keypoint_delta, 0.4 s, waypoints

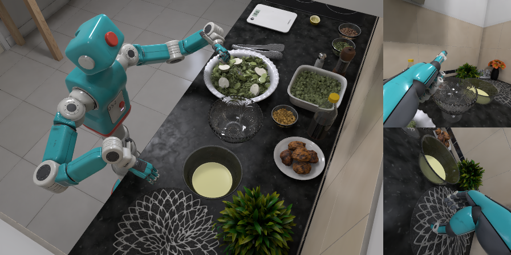R -178 900 454, 0 100 0, 97 0 -23, 41, tips 10 6 82, 14 56 82, 3 56 82, -8 56 81, -18 58 72. L 58 786 817, -34 40 -85, -80 36 49, 0, tips 43 -63 52, 15 -31 37, 3 -30 36, -8 -28 32, -19 -29 31. Camera 1936, -4 82 58, 100 4 0

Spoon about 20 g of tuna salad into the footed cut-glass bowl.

R500500500495501502504501499t500500500i500499500r500500500 L500499500500501501500501501t500500500i501498500m500497499r500498498l500499500
